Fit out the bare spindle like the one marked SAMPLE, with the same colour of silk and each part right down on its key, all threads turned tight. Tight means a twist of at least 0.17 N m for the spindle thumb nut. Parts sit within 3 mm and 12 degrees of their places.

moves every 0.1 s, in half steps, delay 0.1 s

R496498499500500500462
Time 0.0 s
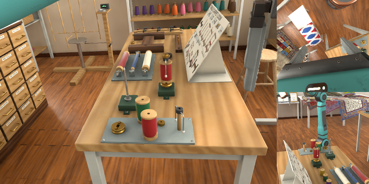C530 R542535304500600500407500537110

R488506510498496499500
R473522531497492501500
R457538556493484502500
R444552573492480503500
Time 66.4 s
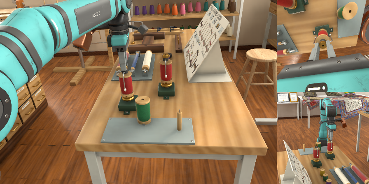C530 R479586445500600500483500401023

R499496497500636500500
R499496497500636500500
R499496497500636500500
R499498497500636500500
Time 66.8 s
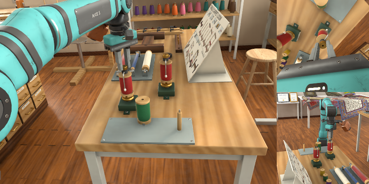C530 R479586445500600500421500438023

R499496497500634500500
R499496497500634500500
R499496497500636500500
R499498497500636500500
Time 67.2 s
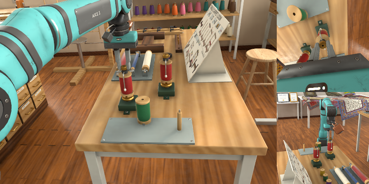C530 R478586445500600500401500517023

R499496497500636500500
R499496497500636500500
R499496497500636500500
R499496497500636500500
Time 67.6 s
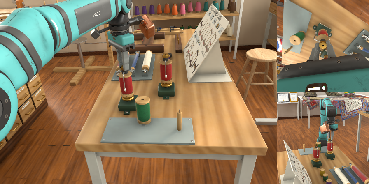C530 R478586445500600500456500590023

R499496497500636500500
R501496498500636500500
R501496498500634500500
R501496498500634500500
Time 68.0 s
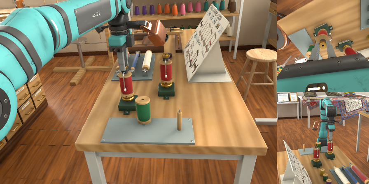C530 R478586445500600500528500596023

R499496497500636500500
R499496497500636500500
R499496497500636500500
R499496497500628500500
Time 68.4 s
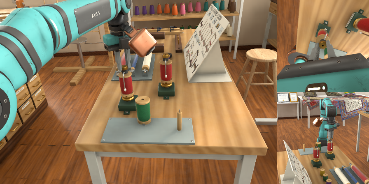C530 R478586445500600501590500544023

R499496497500590500500
hold
hold
hold
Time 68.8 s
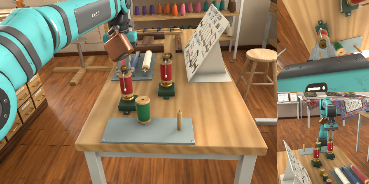C530 R479586445500600500599500485023

hold
R499496497500500500511
hold
hold
hold
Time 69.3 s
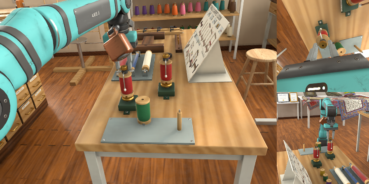C530 R478586445500600500599500485034

R501500498500476500500
R501498498500432500500
R501498498500394500500
R499498497500374500500
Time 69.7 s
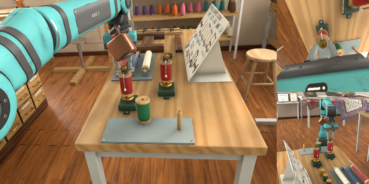C530 R478586445500600500600500493034

R499498497500370500500
R499498497500368500500
R500496500500368500500
R498498499501368498500
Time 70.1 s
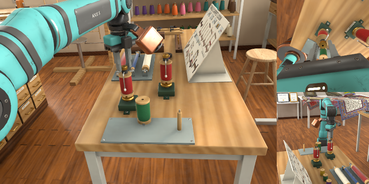C530 R478586445500600500571500571034

R499498497501368498500
R499496497500368500500
R501496498500368500500
R501498498502370501500
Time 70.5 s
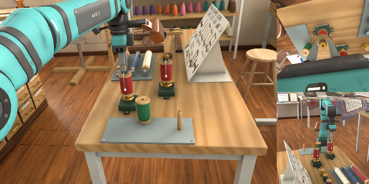C530 R478587445500600500507500600034

R499498497502370501500
R499496497502368501500
R499496497500368500500
R501498498500368500500
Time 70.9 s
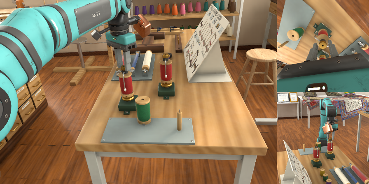C530 R478586445500600500433500574034

R499498497500370500500
R501498498499368502500
R499496497499368502500
R501498498499368502500
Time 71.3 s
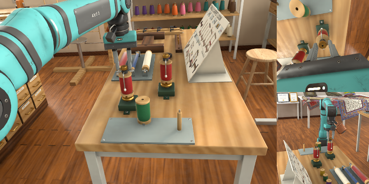C530 R478586445500600500400500492034

R499498497502370501500
R501498498500370500500
R501496498500368500500
R501496498500368500500
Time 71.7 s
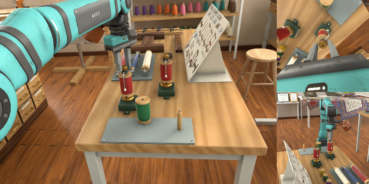C530 R478586445500600500437500422034

R499498497499368502500
R499498497499368502500
R498498499498368499500
R500498500498368499500
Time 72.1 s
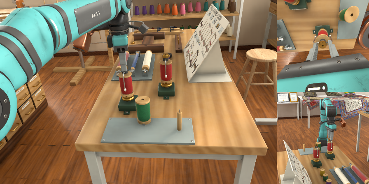C530 R478586445500600500514500401034

R499496497500394500500
R501498498500436500500
hold
R499498497
